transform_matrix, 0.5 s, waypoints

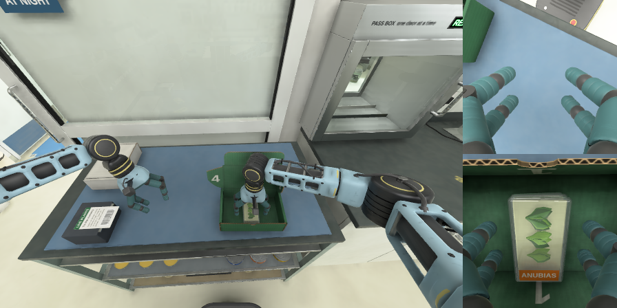R 445 -72 921, -7 0 -100, 0 100 0, 90, tips 19 -53 131, 19 53 131, -19 53 131, -19 -53 131. L 422 249 1025, -15 -38 -91, -49 83 -27, 52, tips 18 34 131, 19 -33 131, -19 -33 131, -19 34 131. Base. Head 0 45. Camera 136 1 1523, 71 0 -71, 0 -100 0
right matrix: -0.998 -0.002 -0.067 0.445 -0.002 1.000 0.001 -0.072 0.067 0.001 -0.998 0.921; gripper: 0.090; thumb: 0.019 -0.053 0.131; index: 0.019 0.053 0.131; middle: -0.019 0.053 0.131; ring: -0.019 -0.053 0.131
left matrix: -0.861 -0.488 -0.145 0.422 -0.406 0.830 -0.382 0.249 0.307 -0.270 -0.912 1.025; gripper: 0.052; thumb: 0.018 0.034 0.131; index: 0.019 -0.033 0.131; middle: -0.019 -0.033 0.131; ring: -0.019 0.034 0.131
base: 0.000 0.000 0.000
head: 0.000 0.784

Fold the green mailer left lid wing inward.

right matrix: -0.986 -0.005 -0.170 0.451 -0.005 1.000 -0.002 -0.072 0.170 -0.001 -0.986 0.895; gripper: 0.102; thumb: 0.019 -0.059 0.131; index: 0.019 0.059 0.131; middle: -0.019 0.059 0.131; ring: -0.019 -0.059 0.131
left matrix: -0.459 -0.886 -0.069 0.452 -0.620 0.375 -0.689 0.189 0.636 -0.273 -0.722 1.025; gripper: 0.033; thumb: 0.018 0.024 0.131; index: 0.019 -0.025 0.131; middle: -0.019 -0.025 0.131; ring: -0.019 0.024 0.131
head: 0.000 0.783
